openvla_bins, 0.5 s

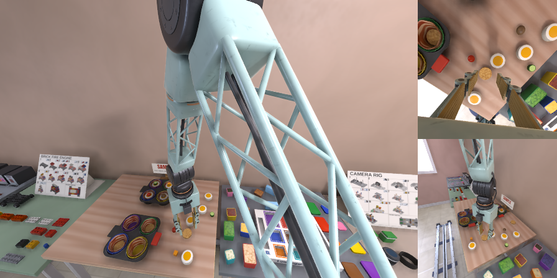R -104 429 687, 2 90 44, 91 -19 36, 60. Base. Camera 1597, 0 -90 -44

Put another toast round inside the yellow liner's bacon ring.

123 131 127 128 128 128 87 128 128 128
